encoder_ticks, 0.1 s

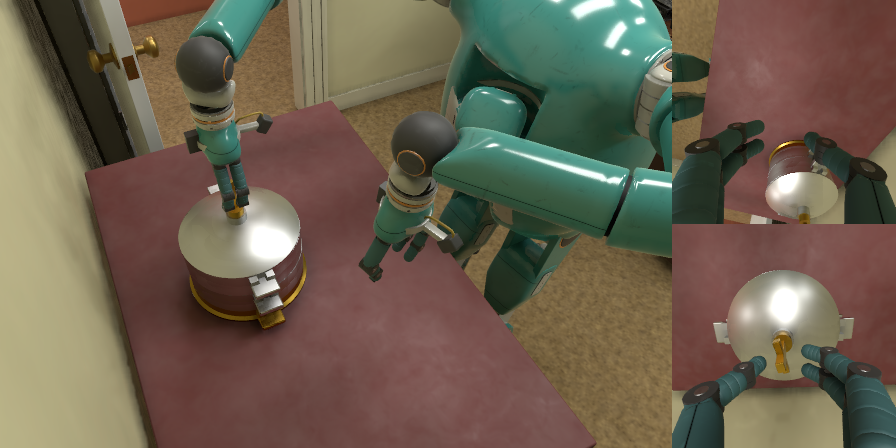R joints 103 39 -84 62 103 -89 -39, 572 -123 1030, 1 -2 -100, 12 99 -1, 38, tips 0 -28 145, 12 27 147, -12 27 146. L joints 100 62 -79 105 -74 81 75, 441 141 1041, 2 -11 -99, 98 21 0, 43, tips 0 31 146, 12 -29 147, -12 -29 147. Torso joints 488. Base. Camera 772 508 1680, -36 -55 -75, -84 55 0
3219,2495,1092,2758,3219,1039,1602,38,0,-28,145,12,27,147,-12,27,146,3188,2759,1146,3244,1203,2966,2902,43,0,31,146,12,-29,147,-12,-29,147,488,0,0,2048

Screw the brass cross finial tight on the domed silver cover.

3214,2514,1098,2788,3225,1043,1613,25,0,-21,144,12,22,146,-12,22,145,3187,2759,1145,3243,1204,2966,2900,43,0,31,146,12,-29,147,-12,-29,147,487,0,0,2048
